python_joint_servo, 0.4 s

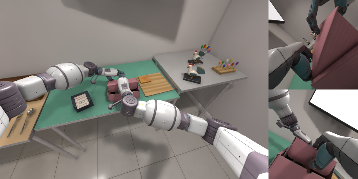R joints 61 31 -66 116 -31 -72 76, 737 0 136, 71 1 -70, 70 1 71, 39, tips 21 28 152, 30 87 154, 6 88 154. L joints 98 30 -95 62 -26 42 79, 877 27 69, 24 -41 -88, 0 91 -42, 50, tips 21 -23 153, 29 -93 155, 6 -93 155. Torso joints 473. Base. Head -8 46. Camera 198 -11 636, 69 -10 -72, -14 -99 0
right.servo_j([1.068, 0.545, -1.148, 2.033, -0.537, -1.261, 1.323])
right.gripper.move(0.039)
right.move_thumb(0.021, 0.028, 0.152)
right.move_index(0.030, 0.087, 0.154)
right.move_middle(0.006, 0.088, 0.154)
left.servo_j([1.715, 0.531, -1.667, 1.081, -0.461, 0.737, 1.374])
left.gripper.move(0.050)
left.move_thumb(0.021, -0.023, 0.153)
left.move_index(0.029, -0.093, 0.155)
left.move_middle(0.006, -0.093, 0.155)
torso.move(0.473)
base.move(0.000, 0.000, 0.000)
head.move(-0.139, 0.799)

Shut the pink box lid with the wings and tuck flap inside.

right.servo_j([1.068, 0.545, -1.148, 2.032, -0.540, -1.259, 1.322])
right.gripper.move(0.024)
right.move_thumb(0.021, 0.031, 0.152)
right.move_index(0.030, 0.086, 0.154)
left.servo_j([1.716, 0.530, -1.666, 1.080, -0.462, 0.737, 1.374])
left.gripper.move(0.049)
left.move_thumb(0.023, -0.022, 0.153)
left.move_index(0.030, -0.091, 0.155)
head.move(-0.138, 0.799)
